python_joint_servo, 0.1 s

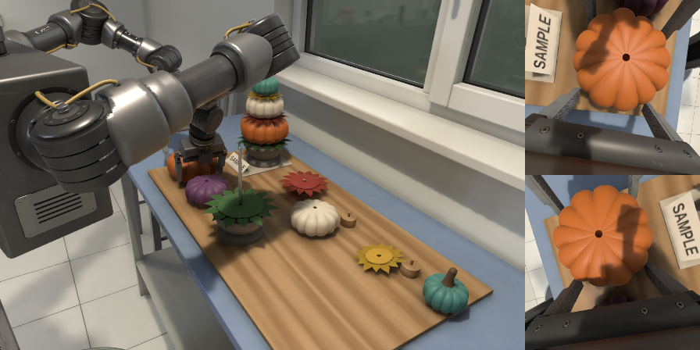R joints 105 4 -121 105 -40 -3 -59, 491 31 49, 13 32 -94, 93 -37 0, 110. L joints 104 25 -125 93 -45 25 -130, 539 151 50, -13 -32 -94, -93 37 0, 110. Torso joints 630. Base. Camera -135 -777 583, 65 59 -47, 68 -74 2
right.servo_j([1.834, 0.070, -2.111, 1.826, -0.706, -0.053, -1.029])
right.gripper.move(0.110)
left.servo_j([1.817, 0.438, -2.175, 1.629, -0.789, 0.432, -2.268])
left.gripper.move(0.110)
torso.move(0.630)
base.move(0.000, 0.000, 0.000)

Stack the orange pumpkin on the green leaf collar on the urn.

right.servo_j([1.827, 0.062, -2.113, 1.813, -0.705, -0.053, -1.032])
left.servo_j([1.813, 0.432, -2.177, 1.629, -0.785, 0.428, -2.262])
